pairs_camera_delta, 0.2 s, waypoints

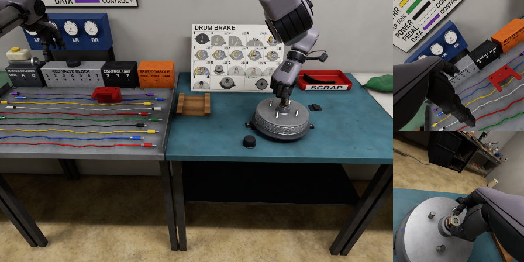R 320 -114 957, 2 78 62, -67 47 -57, 10, tips 15 28 124, 22 63 125, 5 44 73, -11 40 65, -27 38 59. L -522 -291 968, 1 78 63, -3 63 -78, 96, tips 15 12 123, 26 -105 124, 5 -106 125, -16 -106 122, -40 -102 103. Base. Camera 635, -1 -78 -63

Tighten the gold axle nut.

R: position x=+1 y=+0 z=+0 rotation rx=+0.8 ry=+21.3 rz=+17.4 grip=-10 thumb thumb_x=+2 thumb_y=+15 thumb_z=-5 index index_x=-1 index_y=-14 index_z=-5 middle middle_x=+0 middle_y=+0 middle_z=-3 ring ring_x=+0 ring_y=+0 ring_z=-3 little little_x=+0 little_y=+0 little_z=-2 | L: position x=+0 y=+0 z=+0 | base forward=+0 left=+0 turn_left=+0.0
